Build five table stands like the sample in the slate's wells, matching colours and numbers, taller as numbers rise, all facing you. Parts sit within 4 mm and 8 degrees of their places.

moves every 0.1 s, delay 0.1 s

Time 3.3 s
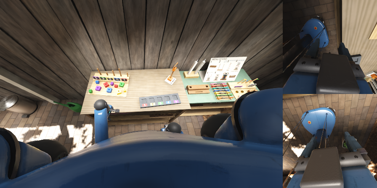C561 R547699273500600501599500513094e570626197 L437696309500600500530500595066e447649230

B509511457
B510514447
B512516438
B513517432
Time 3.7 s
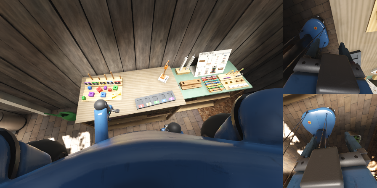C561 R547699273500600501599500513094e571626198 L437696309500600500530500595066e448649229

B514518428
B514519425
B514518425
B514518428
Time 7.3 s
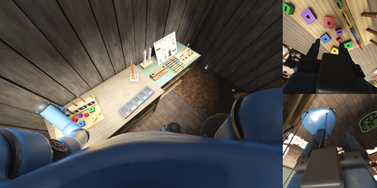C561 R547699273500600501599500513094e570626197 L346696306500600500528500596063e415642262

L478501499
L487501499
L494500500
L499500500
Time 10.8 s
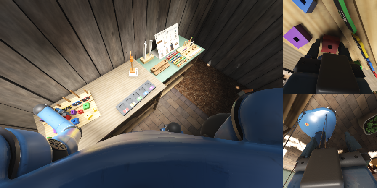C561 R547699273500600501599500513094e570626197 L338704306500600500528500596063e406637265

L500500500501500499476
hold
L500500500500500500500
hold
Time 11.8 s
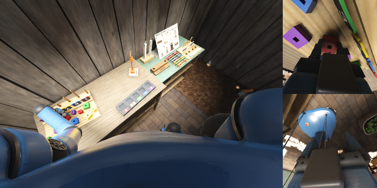C561 R547699273500600501599500513094e570626197 L338704306500600500528500596049e406637265

L508470503
L517469506500502500500
L528475509500503500500
L537485512500504500500
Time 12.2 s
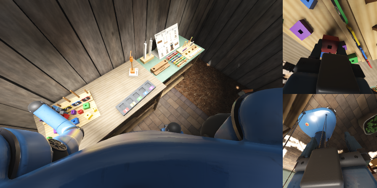C561 R547699273500600501599500513094e570626197 L341693307500600501530500595049e409639264

L544495514500505499500
L548501514500506499500
L550503513500506499500
L550503512500506500500
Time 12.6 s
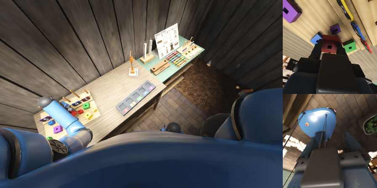C561 R547699273500600501599500513094e570626197 L360689313500600500537500593049e421644262

L550502511500506500500
L550501509500506499500
L550501508500506499500
L551500507500506499500
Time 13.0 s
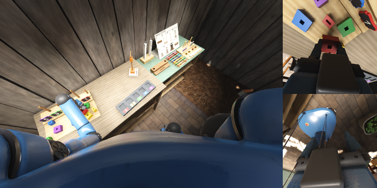C561 R547699273500600501599500513094e570626197 L382690317500600500546500589049e432647257

L551499506500506499500
L551499505500506500500
L551499505500506500500
L551499506500506499500
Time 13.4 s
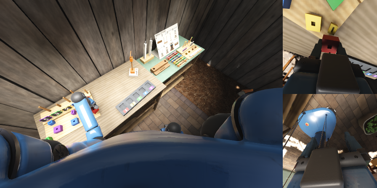C561 R547699273500600501599500513094e570626197 L405690320500600500554500584049e441649250

L551500508500506499500
R500500500 L550501509500506499500
L550502511500506499500
L550504513501507499500
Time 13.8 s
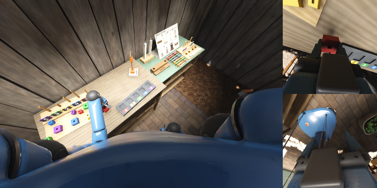C561 R547699273500600501599500513094e570626197 L427690322500600500561501579049e444649247

L548506515501507499500
L546507516500506499500
L539509514500505499500
L531511511500504499500
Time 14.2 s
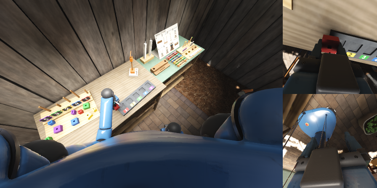C561 R547699273500600501599500513094e570626197 L449692328500600500569500573049e446649250

L520512507
L510510504500501500500
L503506502
hold
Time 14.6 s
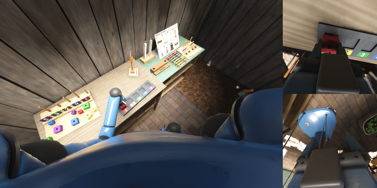C561 R547699273500600501599500513094e570626197 L458697331500600499572500570049e447649253

L500499500
hold
hold
L500500500
hold
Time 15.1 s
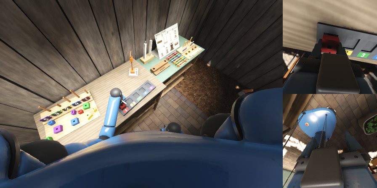C561 R547699273500600501599500513094e570626197 L458698331500600500572500570049e447649253

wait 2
L500501500
L500503501
L500505500
L500506500
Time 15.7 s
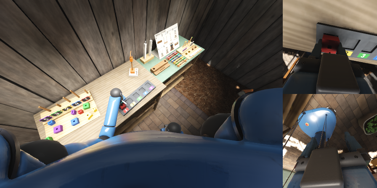C561 R547699273500600501599500513094e570626197 L458699331500600500572500570049e447649253

L500506500
L500505500
L500505500
L500505500
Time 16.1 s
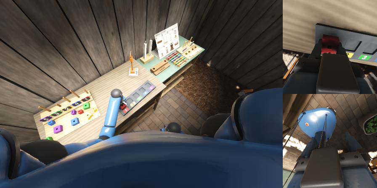C561 R547699273500600501599500513094e570626197 L458701331500600500572500570049e447649253

L500504500
L500502500
hold
hold
L500501500500501500511
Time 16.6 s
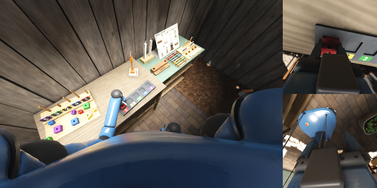C561 R547699273500600501599500513094e570626197 L458703331500600500572500570049e447649253

hold
L500501500500500500500
hold
hold
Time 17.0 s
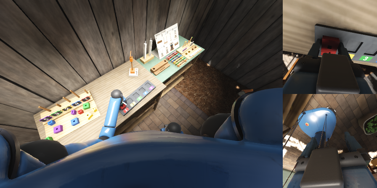C561 R547699273500600501599500513094e570626197 L458703331500600500572500569060e447649252

hold
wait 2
L500490500
L499481499500500500506
L494481498500499500500
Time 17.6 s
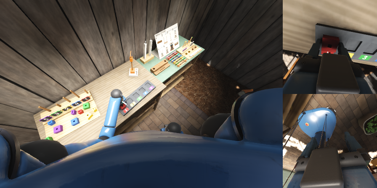C561 R547699273500600501599500513094e570626197 L458700331500600500572500569060e447649252

L487485495
L474488491501498501500
L463491487501497502500
L456494485501496502500
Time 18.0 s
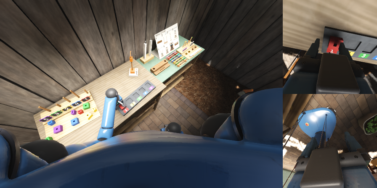C561 R547699273500600501599500513094e570626197 L450694328499600501570500571066e446649250

L453496485502496502500
L451498486502496502500
L450501488502495503500
L450502490502495504500
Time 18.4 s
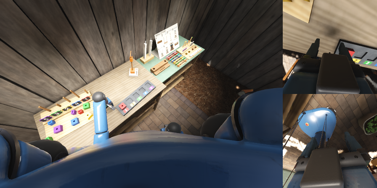C561 R547699273500600501599500513094e570626197 L429692322497600504566499575066e445650244

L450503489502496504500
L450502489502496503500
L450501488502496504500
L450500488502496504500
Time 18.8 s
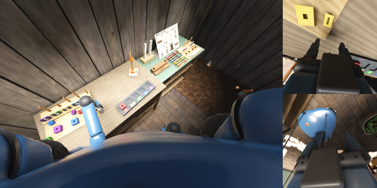C561 R547699273500600501599500513094e570626197 L407693318493599507560499580066e445650243

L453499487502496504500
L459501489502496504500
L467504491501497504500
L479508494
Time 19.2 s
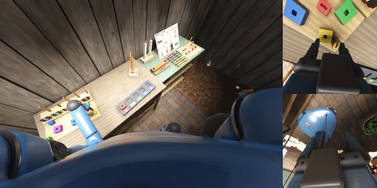C561 R547699273500600501599500513094e570626197 L388694313487599509556499583066e443650244

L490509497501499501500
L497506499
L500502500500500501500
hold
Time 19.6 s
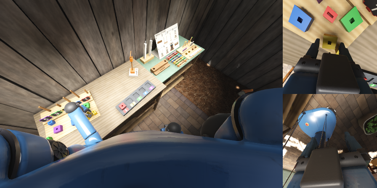C561 R547699273500600501599500513094e570626197 L384696311486598510555499584066e443650245

hold
hold
L500495500500503500500
L500491500500507500500
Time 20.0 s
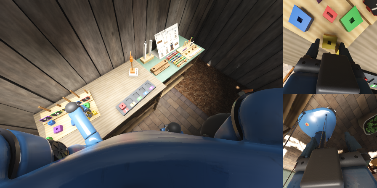C561 R547699273500600501599500513094e570626197 L384696311485598510556500583066e443650245

L499492501500511500500
L500495501500515500500
L500497500500517500500
L500499500500518500500
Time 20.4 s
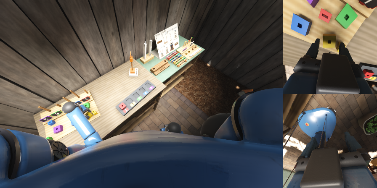C561 R547699273500600501599500513094e570626197 L384693312487598513570500571066e443650245

L500499500500518500500
L500499501500518500500
L500499501500518500500
L500499500500518500500
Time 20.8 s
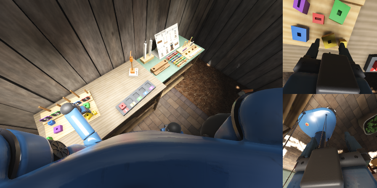C561 R547699273500600501599500513094e570626197 L384693312491598516587500549066e442649245

L500499500500518500500
L501499500500518500500
L501499500500518500500
L500499500500518500500
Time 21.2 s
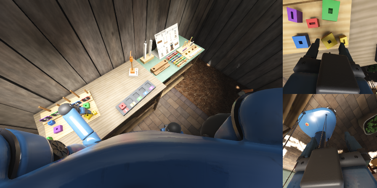C561 R547699273500600501599500513094e570626197 L384693312496598517597500523066e442649246

L500500500500518500500
L500500500500518500500
L501499500500518500500
L501499500500519500500
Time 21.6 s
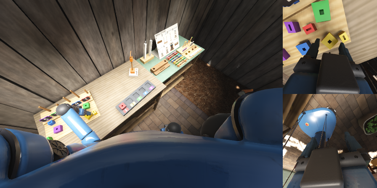C561 R547699273500600501599500513094e570626197 L384693312501598518600500495066e440649247

L500499500500518500500
L500499500500518500500
L500500499500518500500
L500501499500517500500
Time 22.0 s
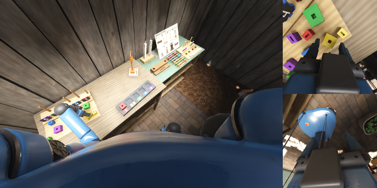C561 R547699273500600501599500513094e570626197 L384692312506598517594500467066e438649248

L500503500500515500500
L500506500500513501500
L500509499500509501500
L501509499499505500500
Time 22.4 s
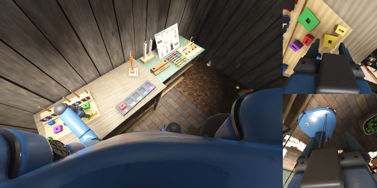C561 R547699273500600501599500513094e570626197 L384694312509598515585501447066e437649249

L501506500
hold
hold
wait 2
L500506500
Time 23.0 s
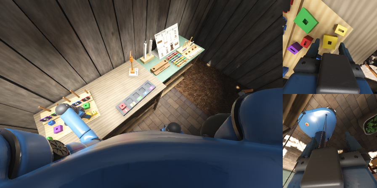C561 R547699273500600501599500513094e570626197 L384697312510599514584500445066e437649249

L500513500
L500514500
L500511500501499500500
L500509500
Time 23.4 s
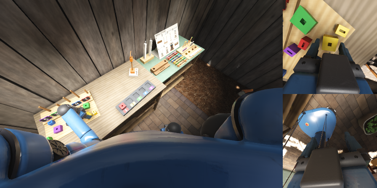C561 R547699273500600501599500513094e570626197 L384701312510599514584500445066e437649249

L500506500
hold
hold
L500500500500500500473
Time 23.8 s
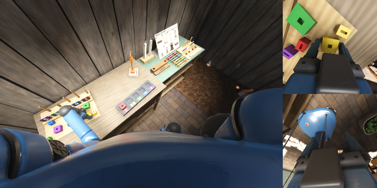C561 R547699273500600501599500513094e570626197 L384704312510598515584500446066e438649249

hold
hold
hold
hold
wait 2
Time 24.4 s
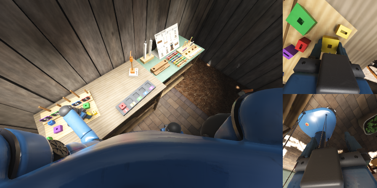C561 R547699273500600501599500513094e570626197 L384704312510598515584500446050e438649249

hold
L500489500
L502477500
L507470502500501500500
L514468505
